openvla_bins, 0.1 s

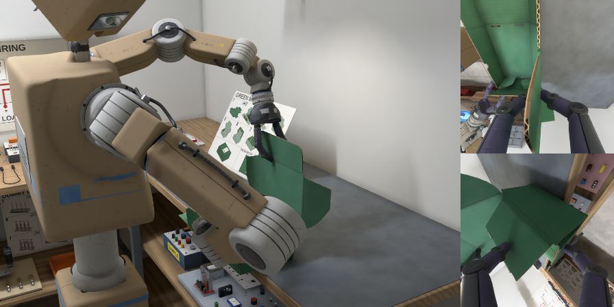R 25 194 1234, 24 21 95, -60 80 -2, 88, tips 0 -53 146, 0 52 147. L 112 11 1378, 14 99 -8, 88 -9 47, 0, tips 0 11 144, 0 -2 144. Base. Camera 659, -2 -95 -30

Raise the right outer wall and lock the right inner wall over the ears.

129 128 131 118 127 130 175 128 128 128 128 128 128 128 128 128 128 128 128 0 128 128 128 128 128 128 128 128 128
